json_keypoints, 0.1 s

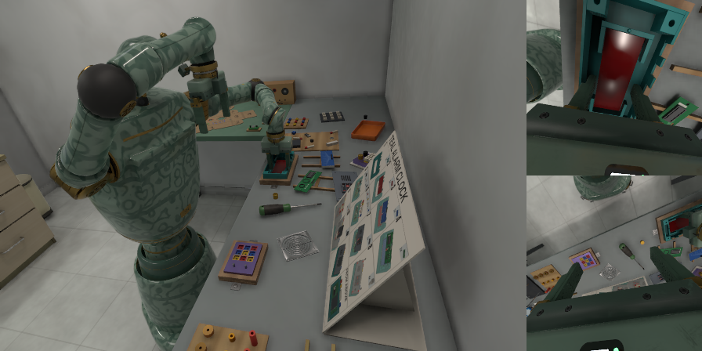R 346 29 1126, 0 0 -100, 0 100 0, 110. L 398 305 825, 0 0 -100, 98 17 0, 57. Base. Camera 820 -619 1404, -41 75 -51, 91 41 -12
{"right": {"points": [346.6, 29.2, 1245.9, 346.5, -35.9, 1125.9, 346.5, 94.1, 1125.9]}, "left": {"points": [397.9, 304.8, 945.1, 436.1, 311.8, 825.2, 360.5, 298.3, 825.0]}, "base": [0.0, 0.0, 0.000]}

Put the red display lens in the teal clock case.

{"right": {"points": [346.9, 29.5, 1245.6, 346.8, -35.5, 1125.6, 346.7, 94.5, 1125.6]}, "left": {"points": [396.7, 304.4, 942.5, 437.1, 311.8, 822.5, 356.4, 297.4, 822.4]}, "base": [0.0, -0.1, 0.000]}
